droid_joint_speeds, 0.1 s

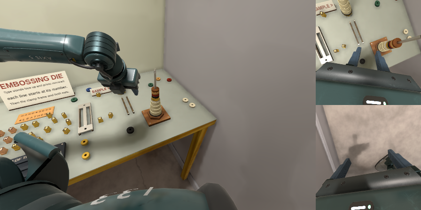R joints 2 19 -130 17 13 3 -120, -32 -372 320, -19 -5 -98, -81 58 13, 110. L joints 131 65 -122 133 -104 76 80, 428 270 997, 50 11 -86, 22 -97 0, 42. Torso joints 341. Base. Head 21 42. Camera 107 30 1276, 69 27 -67, 36 -93 0

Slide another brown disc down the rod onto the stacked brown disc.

[0.11, 0.18, 0.21, 0.41, -0.07, -0.21, -0.17, 0.00, -0.05, 1.11, 0.18, 0.16, -0.16, 0.30, -0.89, 0.62, -0.011, 0.000, 0.000, 0.00, 0.00, 0.00]
